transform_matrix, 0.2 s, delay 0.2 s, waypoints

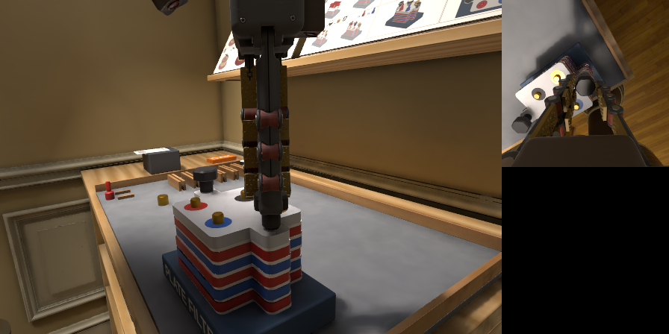R 469 -70 173, 0 0 -100, -38 -92 0, 32. Camera 350 -313 252, 38 90 -23, 92 -39 -4
matrix: 0.923 -0.385 -0.004 0.469 -0.385 -0.923 0.002 -0.070 -0.004 0.000 -1.000 0.173; gripper: 0.032

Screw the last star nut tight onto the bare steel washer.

matrix: 0.187 -0.982 -0.002 0.470 -0.982 -0.188 0.004 -0.070 -0.004 0.002 -1.000 0.172; gripper: 0.024
